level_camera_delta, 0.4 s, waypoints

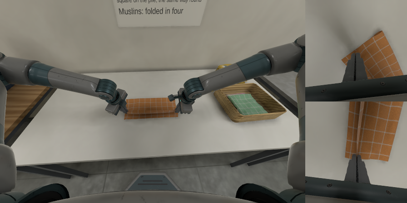R 157 540 394, -6 96 27, -2 -27 96, 2. L -172 540 389, 7 96 27, 36 -28 89, 1. Base. Head 0 49. Camera 577, 0 75 66, 100 0 0

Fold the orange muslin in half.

R500504498501500500501 L500504498501501500499 E500499
